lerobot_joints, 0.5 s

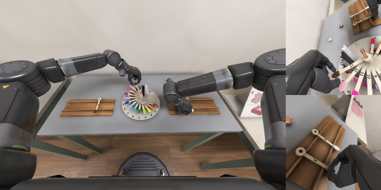R joints 103 31 -125 114 81 -96 172, 383 -229 876, 0 0 -100, 1 -100 0, 3, tips 15 34 124, 16 59 125, 7 44 66, -10 40 59, -20 38 55. L joints 93 30 -99 82 105 -47 -20, 548 48 954, 0 0 -100, -41 91 0, 9, tips 15 -30 125, 15 -64 125, 6 -43 74, -10 -40 66, -21 -39 59. Torso joints 305. Base. Head 0 49. Camera 87 0 1391, 63 0 -77, 0 -100 0
{"right_j1.pos": 102.6, "right_j2.pos": 31.3, "right_j3.pos": -124.9, "right_j4.pos": 114.2, "right_j5.pos": 80.6, "right_j6.pos": -95.9, "right_j7.pos": 171.5, "right_grip.pos": 3, "right_thumb_x.pos": 15.0, "right_thumb_y.pos": 33.6, "right_thumb_z.pos": 123.9, "right_index_x.pos": 16.0, "right_index_y.pos": 59.1, "right_index_z.pos": 124.9, "right_middle_x.pos": 6.9, "right_middle_y.pos": 43.6, "right_middle_z.pos": 66.3, "right_ring_x.pos": -10.0, "right_ring_y.pos": 39.7, "right_ring_z.pos": 59.2, "right_little_x.pos": -20.4, "right_little_y.pos": 37.8, "right_little_z.pos": 54.7, "left_j1.pos": 93.5, "left_j2.pos": 30.1, "left_j3.pos": -98.8, "left_j4.pos": 81.5, "left_j5.pos": 104.6, "left_j6.pos": -46.9, "left_j7.pos": -20.3, "left_grip.pos": 9, "left_thumb_x.pos": 15.0, "left_thumb_y.pos": -29.7, "left_thumb_z.pos": 124.5, "left_index_x.pos": 15.1, "left_index_y.pos": -63.7, "left_index_z.pos": 125.5, "left_middle_x.pos": 6.2, "left_middle_y.pos": -43.2, "left_middle_z.pos": 73.8, "left_ring_x.pos": -10.0, "left_ring_y.pos": -39.7, "left_ring_z.pos": 65.6, "left_little_x.pos": -21.3, "left_little_y.pos": -38.9, "left_little_z.pos": 59.4, "t1.pos": 304.6, "forward.pos": 0.0, "left.pos": 0.0, "turn_left.pos": 0.0, "pan.pos": -0.2, "tilt.pos": 48.6}

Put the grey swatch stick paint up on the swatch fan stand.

{"right_j1.pos": 110.7, "right_j2.pos": 34.3, "right_j3.pos": -122.0, "right_j4.pos": 121.1, "right_j5.pos": 80.4, "right_j6.pos": -98.8, "right_j7.pos": 160.5, "right_grip.pos": 0, "right_thumb_x.pos": 16.1, "right_thumb_y.pos": 44.0, "right_thumb_z.pos": 120.4, "right_index_x.pos": 17.4, "right_index_y.pos": 48.9, "right_index_z.pos": 121.6, "right_middle_x.pos": 6.8, "right_middle_y.pos": 43.5, "right_middle_z.pos": 66.6, "right_ring_x.pos": -9.9, "right_ring_y.pos": 40.0, "right_ring_z.pos": 58.8, "right_little_x.pos": -19.9, "right_little_y.pos": 38.3, "right_little_z.pos": 54.5, "left_j1.pos": 96.0, "left_j2.pos": 31.1, "left_j3.pos": -97.8, "left_j4.pos": 83.1, "left_j5.pos": 104.7, "left_j6.pos": -49.0, "left_j7.pos": -17.7, "left_grip.pos": 9, "left_thumb_x.pos": 15.2, "left_thumb_y.pos": -30.3, "left_thumb_z.pos": 124.5, "left_index_x.pos": 15.6, "left_index_y.pos": -63.0, "left_index_z.pos": 125.3, "left_middle_x.pos": 6.1, "left_middle_y.pos": -43.4, "left_middle_z.pos": 74.0, "left_ring_x.pos": -10.0, "left_ring_y.pos": -39.8, "left_ring_z.pos": 66.1, "left_little_x.pos": -21.0, "left_little_y.pos": -39.0, "left_little_z.pos": 59.3, "t1.pos": 304.6, "forward.pos": 0.0, "left.pos": -0.1, "turn_left.pos": 0.0, "pan.pos": -0.1, "tilt.pos": 48.5}
